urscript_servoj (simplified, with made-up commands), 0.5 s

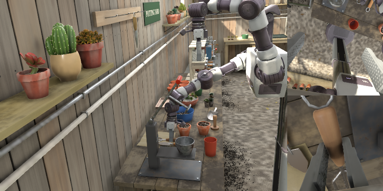R joints 75 -19 -123 19 -58 23 -35, 609 57 954, 5 13 -99, 9 99 14, 25. L joints 165 11 -147 85 -85 73 126, 431 211 1531, 0 0 -100, 0 -100 0, 104. Torso joints 925. Camera 456 1628 1807, 18 -93 -32, -98 -17 -8
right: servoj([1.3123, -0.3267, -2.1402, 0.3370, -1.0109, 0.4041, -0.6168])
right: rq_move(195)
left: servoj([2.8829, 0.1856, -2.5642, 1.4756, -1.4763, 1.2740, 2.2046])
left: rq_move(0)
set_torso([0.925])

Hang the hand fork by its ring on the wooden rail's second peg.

right: servoj([1.3036, -0.3322, -2.1784, 0.3286, -0.9867, 0.4305, -0.5965])
right: rq_move(255)
left: servoj([2.8788, 0.2044, -2.5419, 1.4967, -1.4596, 1.2529, 2.2424])
set_torso([0.933])
